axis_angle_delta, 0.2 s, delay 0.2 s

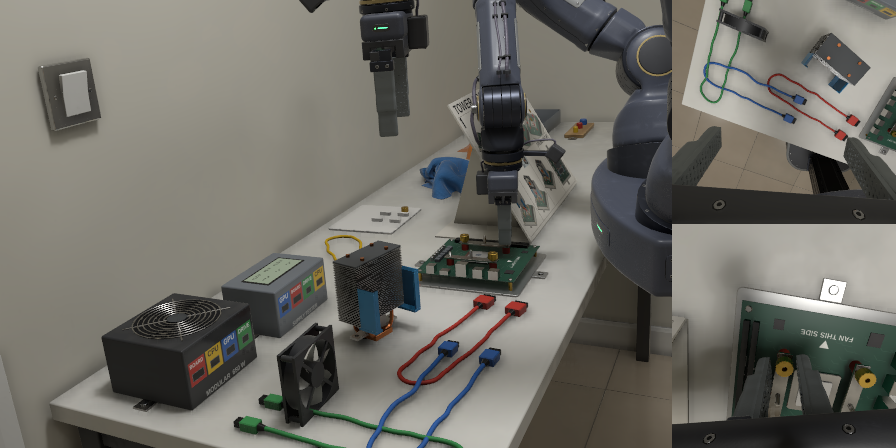R 319 -70 56, 0 0 -100, 4 100 0, 22. L 444 303 343, 0 0 -100, 0 -100 0, 110. Base. Camera 320 1186 500, 22 -93 -31, -98 -20 -10

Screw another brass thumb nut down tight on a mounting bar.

right position: 0.0 0.0 0.0; rotation: 0.01 0.02 -1.00 4.2; gripper: 1.0
left position: 0.0 0.0 0.0; rotation: 0.99 0.16 0.01 0.1
base: 0.0 0.0 0.0
